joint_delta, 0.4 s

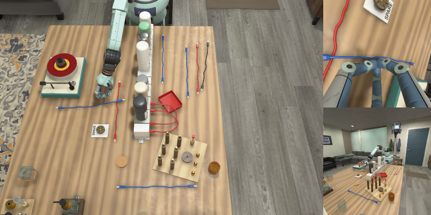R joints 13 65 52 151 -27 -73, 748 -235 78, 45 -34 -82, -19 -94 29, 0, tips 0 -8 143, 6 2 145, -6 3 145. Torso joints 285. Base. Camera 1625 114 1469, -50 0 -87, 0 100 0

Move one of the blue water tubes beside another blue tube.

R504505528470529532558t500471503i527518503m473514501
